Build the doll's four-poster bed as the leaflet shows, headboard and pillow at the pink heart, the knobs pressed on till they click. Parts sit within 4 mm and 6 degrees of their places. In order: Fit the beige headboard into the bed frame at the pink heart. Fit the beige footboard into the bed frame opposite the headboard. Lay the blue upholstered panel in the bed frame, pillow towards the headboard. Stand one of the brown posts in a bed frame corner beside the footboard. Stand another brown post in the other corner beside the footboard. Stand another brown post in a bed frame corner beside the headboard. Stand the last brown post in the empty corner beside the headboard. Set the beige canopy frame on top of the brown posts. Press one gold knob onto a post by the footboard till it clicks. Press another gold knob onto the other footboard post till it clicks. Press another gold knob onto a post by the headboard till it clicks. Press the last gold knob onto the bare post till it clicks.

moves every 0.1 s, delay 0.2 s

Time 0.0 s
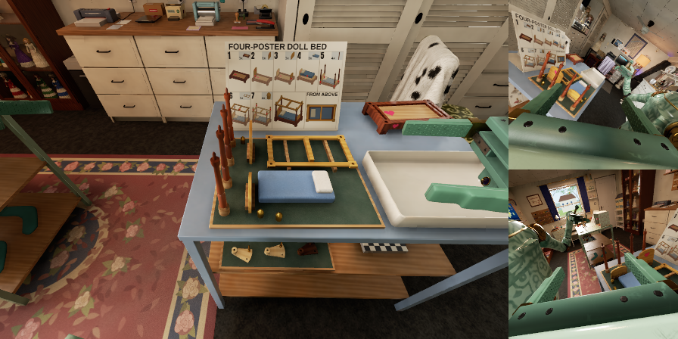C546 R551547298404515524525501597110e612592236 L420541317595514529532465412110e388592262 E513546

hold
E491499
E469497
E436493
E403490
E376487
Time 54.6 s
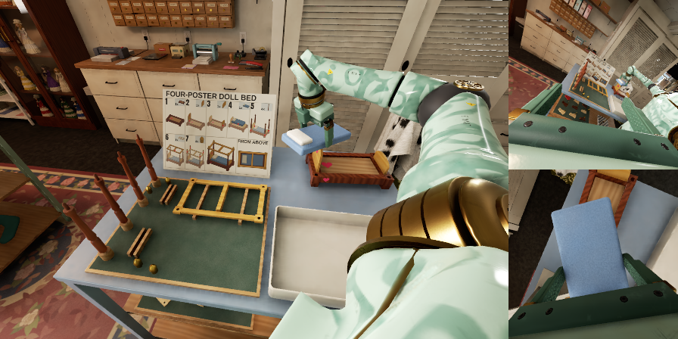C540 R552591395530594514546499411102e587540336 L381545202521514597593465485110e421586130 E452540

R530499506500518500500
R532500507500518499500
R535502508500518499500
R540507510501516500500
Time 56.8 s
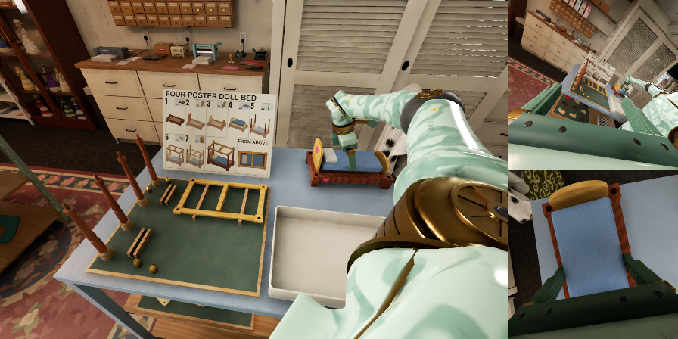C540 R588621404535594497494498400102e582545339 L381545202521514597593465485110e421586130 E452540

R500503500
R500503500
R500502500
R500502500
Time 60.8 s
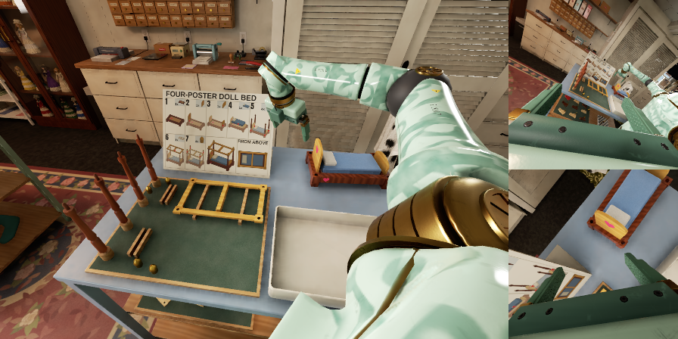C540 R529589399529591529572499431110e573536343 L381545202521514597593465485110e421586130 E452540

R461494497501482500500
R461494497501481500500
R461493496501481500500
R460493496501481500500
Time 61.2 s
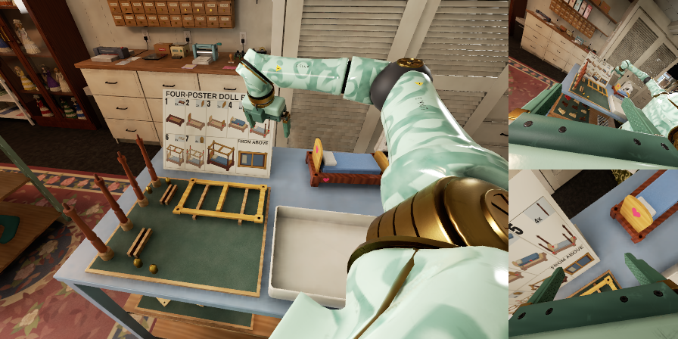C540 R512586398520591536588499453110e565534345 L381545202521514597593465485110e421586130 E452540

R460493496502482500500
R461494496502482500500
R461494496501481501500
R460493496501481501500
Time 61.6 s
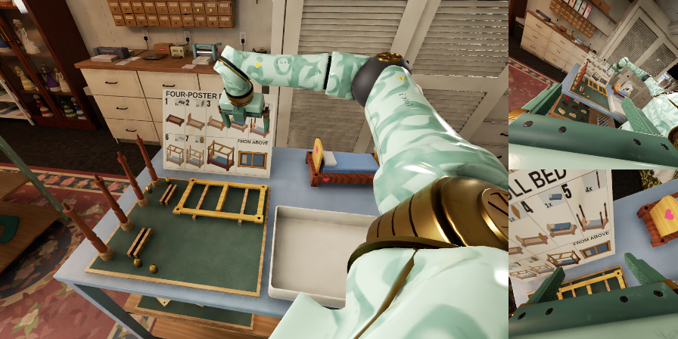C540 R495584397510590542598499479110e557532347 L381545202521514597593465485110e421586130 E452540

R460493495501482500500
R460493495501482500500
R461494495501481501500
R461494495501481501500
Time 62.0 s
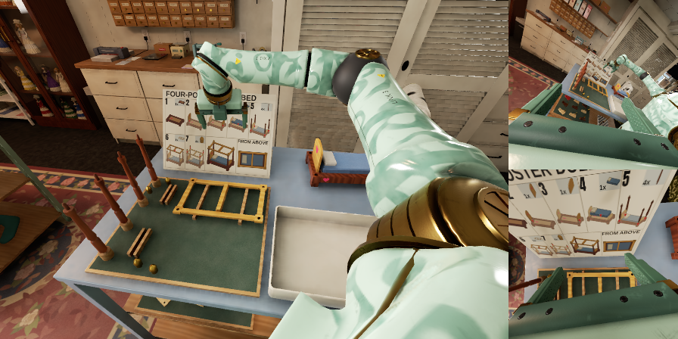C540 R477581395497590544600499508110e547531348 L381545202521514597593465485110e421586130 E452540

R461493495502481501500
R460493495502482501500
R460493494501482501500
R460494494501481501500
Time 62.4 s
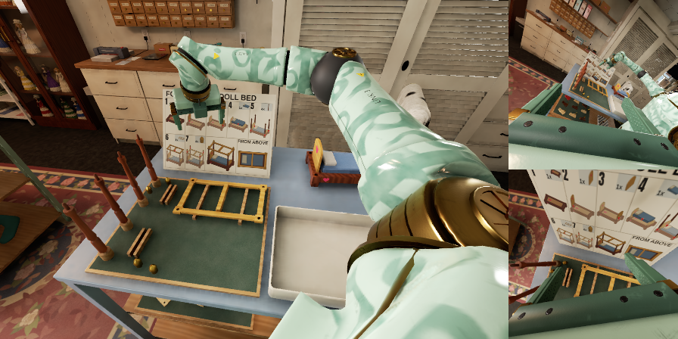C540 R460579393484589543594499535110e537531348 L381545202521514597593465485110e421586130 E452540

R460493494501481502500
R456492494501483502500
R450492493501484501500
R448494493501488501500
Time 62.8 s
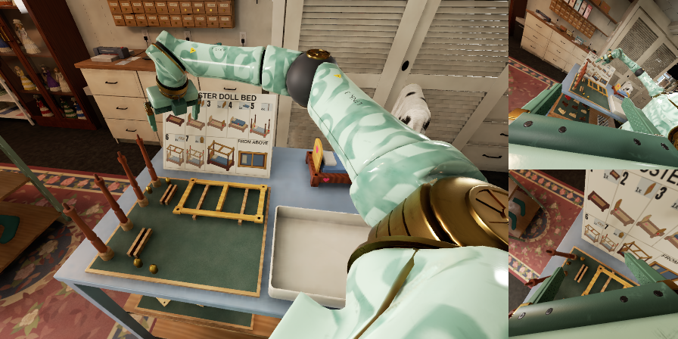C540 R442576391472588538580500560110e526531347 L381545202521514597593465485110e421586130 E452540

R451497494501493501500
R463503495
R478509497
R491508500
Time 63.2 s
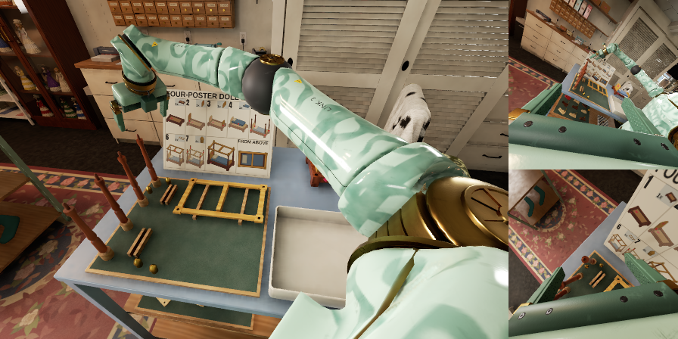C540 R420574388464588532568500574110e505532339 L381545202521514597593465485110e421586130 E452540

hold
hold
hold
hold
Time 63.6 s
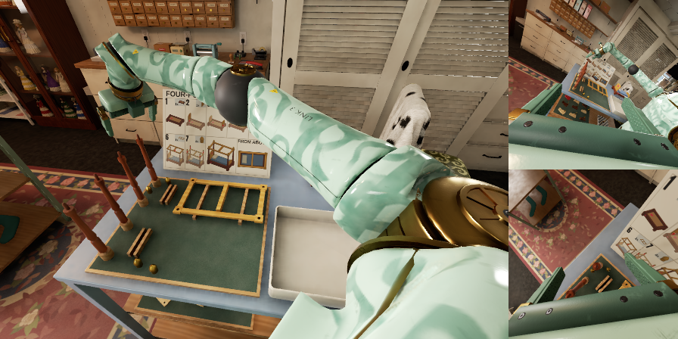C540 R414577387464587533567500574110e497534334 L381545202521514597593465485110e421586130 E452540

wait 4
R501499499
hold
hold
hold
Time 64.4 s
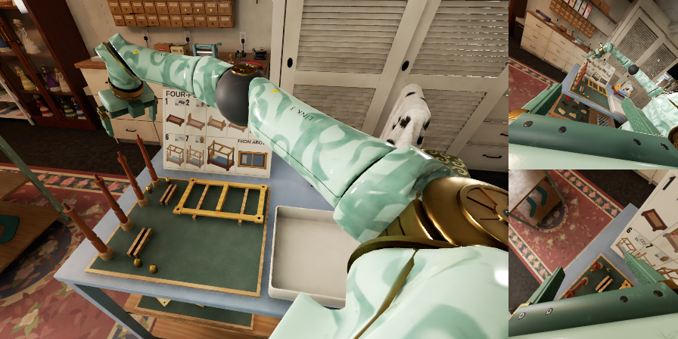C540 R414577387464587533568500574110e497534335 L381545202521514597593465485110e421586130 E452540

R500507501500499500460
R499515502500499500460
R499521502500500500460
R500523501500500499469
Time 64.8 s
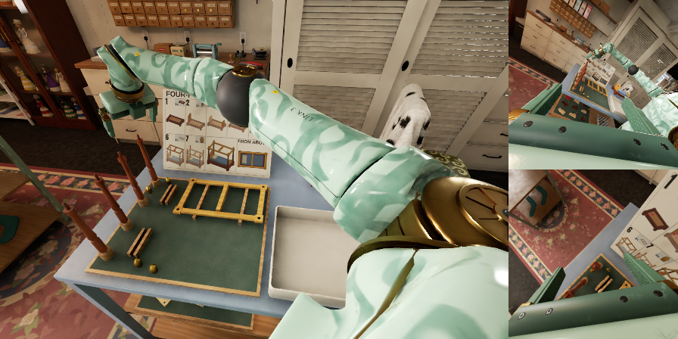C540 R414578388464587533567500574108e497534335 L381545202521514597593465485110e421586131 E452540

R501522500
R501518500
R501514501
R500511500
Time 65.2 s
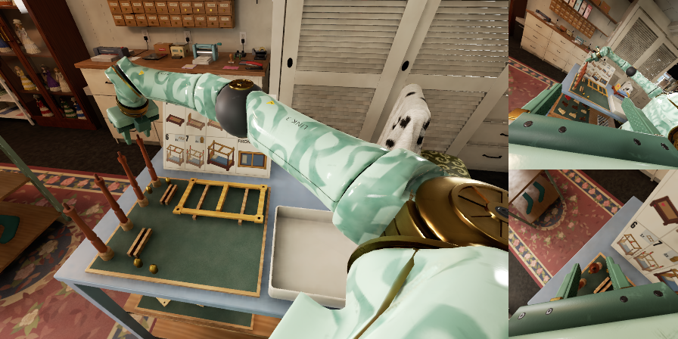C540 R414589388465588532567500574046e496539334 L381545202521514597593465485110e421586130 E452540

R500506499
hold
hold
hold
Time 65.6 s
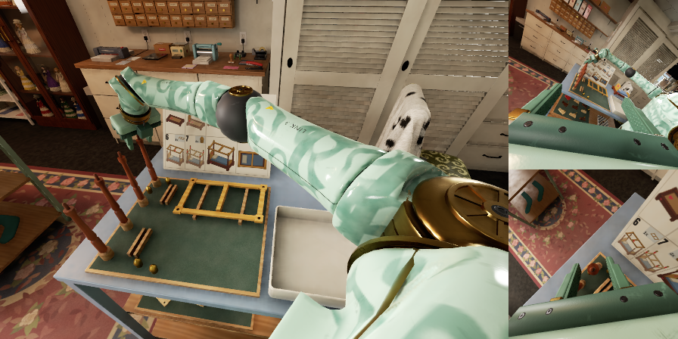C540 R414592388465588533567499574046e496542334 L381545202521514597593465485110e421586130 E452540

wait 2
Re501507500
Re501512500
hold
Re499510498
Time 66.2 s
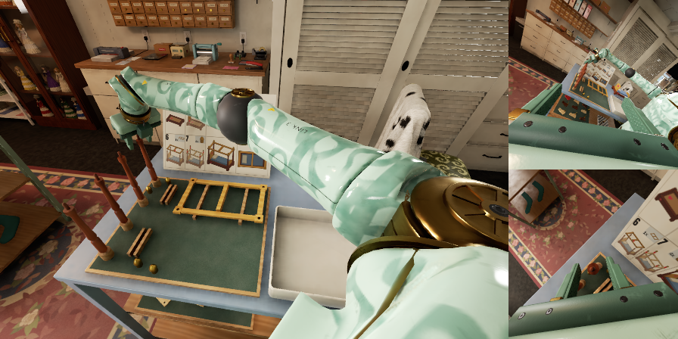C540 R414592388465588532567500574046e496543335 L381545202521514597593465485110e421586130 E452540

R500499500
R501501500e499508498
hold
hold
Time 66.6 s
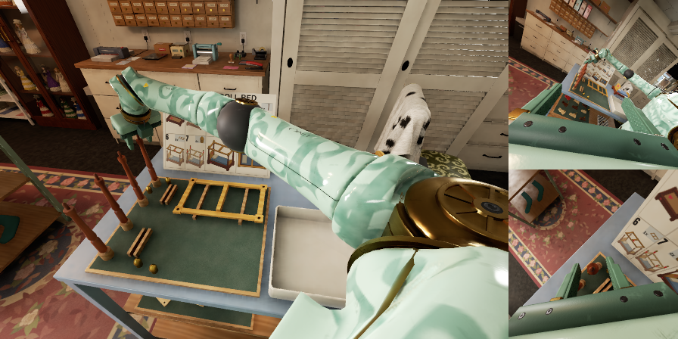C540 R414592388465588533567499574046e496547334 L381545202521514597593465485110e421586130 E452540

hold
R500499500500500500460
R500499500500500500460
R500499500500500500462
hold
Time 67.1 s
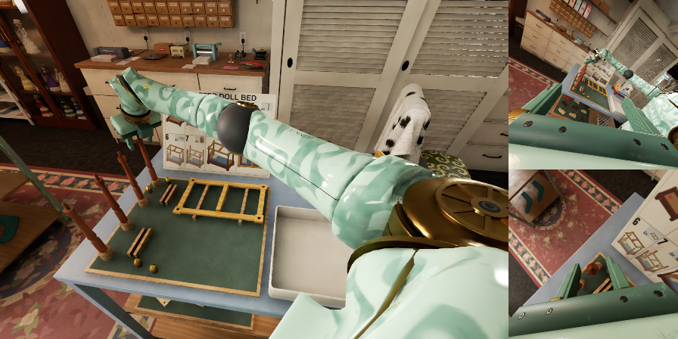C540 R414592388465588533567499574038e496548334 L381545202521514597593465485110e421586130 E452540

R501498499
R501491499
R501483500
R503476499
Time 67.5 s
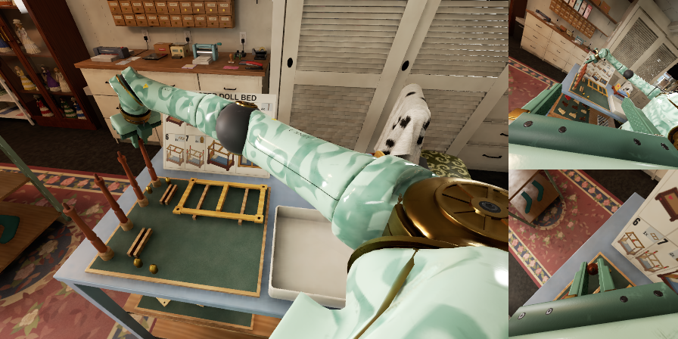C540 R414592388465588533567499574017e496548334 L381545202521514597593465485110e421586130 E452540

R508472497
R522474493
R536479488
R547486485499502500500
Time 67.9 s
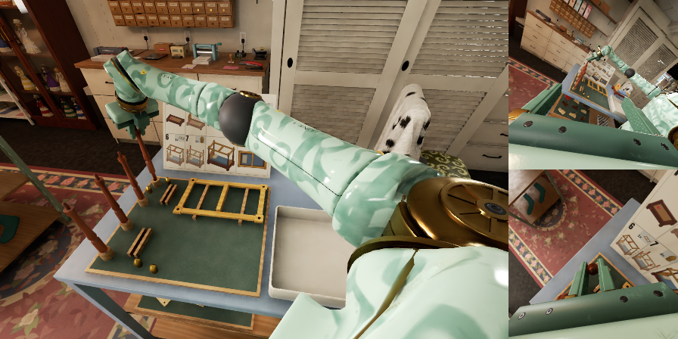C540 R416583388465588533567499574017e498544336 L381545202521514597593465485110e421586130 E452540

R552491483499504500500
R553493483499505500500
R554494484499507499500
R554494485499509499500
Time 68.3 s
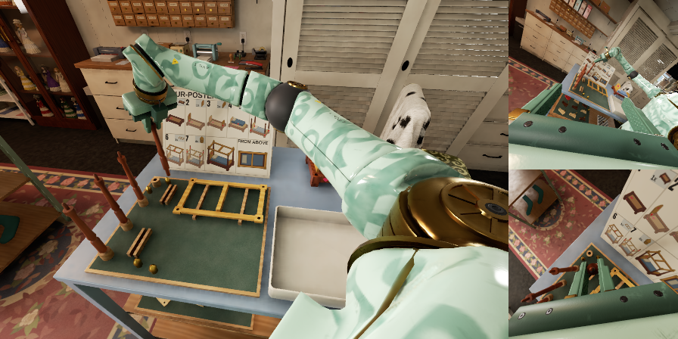C540 R433576381465587535569499572017e521544346 L381545202521514597593465485110e421586130 E452540

R554494487499510499500
R554494488499510500500
R554494488499511500500
R555493489499511499500
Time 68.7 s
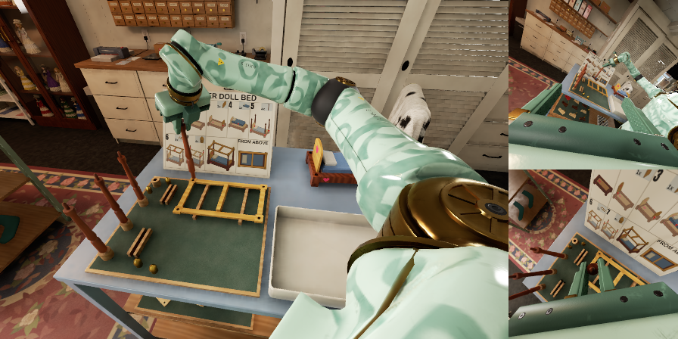C540 R456573375469587539578499563017e543543349 L381545202521514597593465485110e421586130 E452540

R555493491499511499500
R555493492499511499500
R556493493499511499500
R556493495499511499500
